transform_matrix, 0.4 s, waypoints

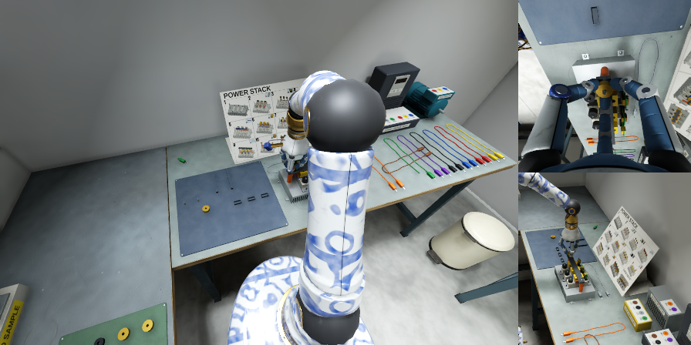R 498 -82 123, -1 0 -100, 87 -50 0, 19, tips 0 -17 146, 16 8 146, -15 9 146. Base. Camera 16 135 690, 64 -13 -76, -20 -98 0
matrix: 0.499 0.866 -0.006 0.498 0.866 -0.499 -0.002 -0.082 -0.005 -0.004 -1.000 0.123; gripper: 0.019; thumb: 0.000 -0.017 0.146; index: 0.016 0.008 0.146; middle: -0.015 0.009 0.146
base: 0.000 0.000 0.000

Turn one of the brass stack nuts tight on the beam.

matrix: 0.977 0.214 -0.004 0.499 0.214 -0.977 0.005 -0.083 -0.003 -0.006 -1.000 0.124; gripper: 0.004; thumb: 0.000 -0.001 0.138; index: -0.005 -0.001 0.134; middle: 0.002 -0.005 0.135
base: 0.001 0.000 0.000
